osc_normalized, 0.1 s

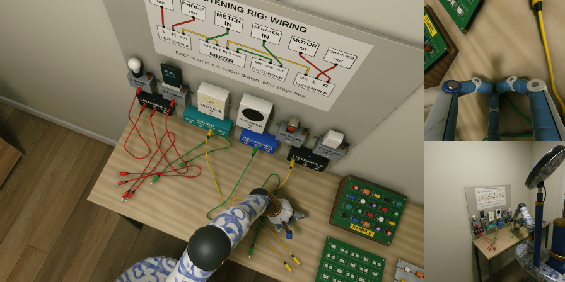R 517 -286 13, 15 -54 -83, -20 80 -56, 9, tips 0 -12 131, 12 5 132, -12 5 132. Base. Camera 199 -93 1282, 35 13 -93, 38 -92 1

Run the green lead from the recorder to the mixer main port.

[0.000, 0.003, 0.061, -0.006, -0.003, 0.019, 1.00, 0.000, 0.000, 0.000, -0.008, -0.004, -0.004, 0.015, -0.005, -0.007, 0.000, 0.000, 0.000]
